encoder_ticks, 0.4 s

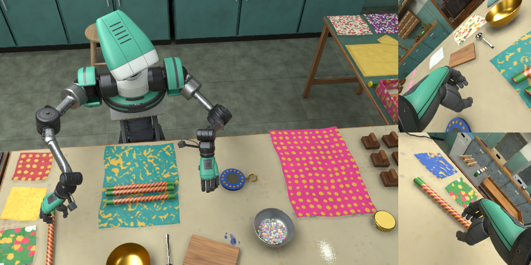R joints 116 35 -105 60 -113 97 -79, 669 -363 943, 0 1 -100, 18 -98 -1, 39, tips 15 20 125, 21 74 125, 4 74 126, -12 74 122, -28 77 109. L joints 73 38 -33 91 47 -91 21, 642 238 970, 0 0 -100, -99 10 0, 33, tips 15 -23 124, 21 -70 126, 4 -71 125, -13 -71 122, -27 -74 109. Torso joints 175. Base. Camera 1478 26 2270, -65 14 -75, 20 98 1
3363,2447,850,2726,765,3146,1148,39,15,20,125,21,74,125,4,74,126,-12,74,122,-28,77,109,2877,2481,1673,3081,2584,1012,2288,33,15,-23,124,21,-70,126,4,-71,125,-13,-71,122,-27,-74,109,175,0,0,2048

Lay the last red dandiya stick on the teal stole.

3293,2372,842,2508,766,3110,1143,39,15,19,125,21,74,126,4,74,126,-12,74,122,-28,77,109,2876,2482,1673,3083,2584,1012,2289,33,15,-22,124,21,-70,126,4,-71,125,-13,-71,122,-27,-73,109,175,0,0,2048
